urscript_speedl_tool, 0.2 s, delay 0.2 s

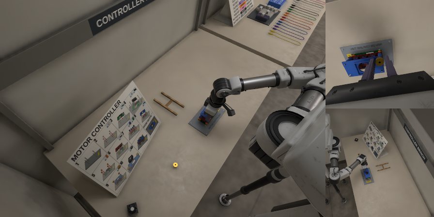R 256 805 503, 0 100 0, -58 0 -82, 28. Base. Camera 900, 2 83 56, 100 -2 0

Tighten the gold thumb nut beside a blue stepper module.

speedl(in_tool([0.000, 0.000, 0.000, 0.00, 0.00, 0.00]), a=5)
rq_move(255)
set_base([0.000, 0.000, 0.00])
